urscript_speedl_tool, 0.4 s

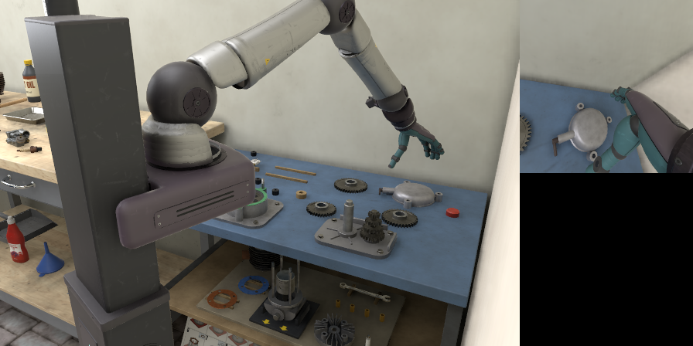R 423 458 1177, 1 100 1, 88 -1 48, 96, tips 15 -27 114, 21 121 114, 4 121 116, -12 122 112, -28 118 91. Base. Camera 572, -1 38 92, 100 1 0

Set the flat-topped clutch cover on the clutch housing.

speedl(in_tool([-0.005, 0.015, 0.095, 0.02, -0.01, -0.07]), a=5)
rq_move(0)
set_thumb([0.000, 0.000, 0.000])
set_index([0.000, 0.000, 0.000])
set_middle([0.000, 0.000, 0.000])
set_ring([0.000, 0.000, 0.000])
set_little([0.000, 0.000, 0.000])
set_base([0.000, 0.000, 0.000])
